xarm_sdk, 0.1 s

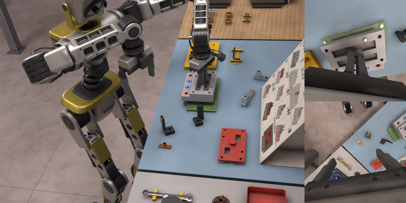R 391 -101 1189, 0 0 -100, 0 100 0, 110. L 387 252 962, 0 1 -100, 0 -100 -1, 7. Base. Camera 1203 -818 2017, -56 52 -65, 75 65 -12
right.set_servo_cartesian([391.0, -101.1, 1189.1, 180.0, 0.0, 179.9])
right.set_gripper_position(850)
left.set_servo_cartesian([386.6, 251.6, 961.5, -179.5, 0.0, 0.0])
left.set_gripper_position(50)
base.move(0.0, 0.0, 0.0)

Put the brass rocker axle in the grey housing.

right.set_servo_cartesian([391.1, -101.0, 1188.9, 180.0, 0.0, 179.9])
left.set_servo_cartesian([385.9, 252.0, 959.5, -179.5, 0.0, 0.0])
left.set_gripper_position(4)
base.move(-0.1, -0.1, 0.0)
